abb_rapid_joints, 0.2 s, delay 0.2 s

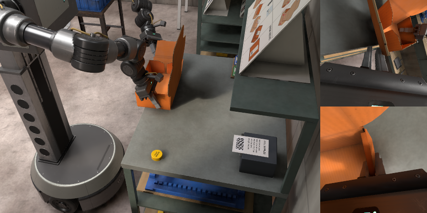R joints 87 15 -115 98 -59 -31 -11, 570 -117 845, 43 2 -90, 2 -100 -1, 9. L joints 65 59 -111 115 6 -11 -79, 487 189 868, 49 -70 -52, -45 -71 53, 10. Torso joints 763. Base. Camera 859 -1053 1725, -21 71 -67, 97 25 -4
T_ROB_R: MoveAbsJ [86.6,15.3,-115.5,97.6,-58.8,-31.4,-11.1], vmax, fine, tool0;
T_ROB_R: g_MoveTo 8.8;
T_ROB_L: MoveAbsJ [64.6,58.5,-111.2,115.3,5.5,-10.8,-79.1], vmax, fine, tool0;
T_ROB_L: g_MoveTo 10.0;
Set_torso [762.7];
Set_base [0.0,0.0,0.0];

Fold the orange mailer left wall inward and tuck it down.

T_ROB_R: MoveAbsJ [85.4,14.9,-116.8,97.0,-56.7,-34.7,-13.3], vmax, fine, tool0;
T_ROB_R: g_MoveTo 0.0;
T_ROB_L: MoveAbsJ [76.5,55.6,-107.8,110.7,-12.0,-3.5,-59.5], vmax, fine, tool0;
T_ROB_L: g_MoveTo 65.4;
Set_torso [761.8];
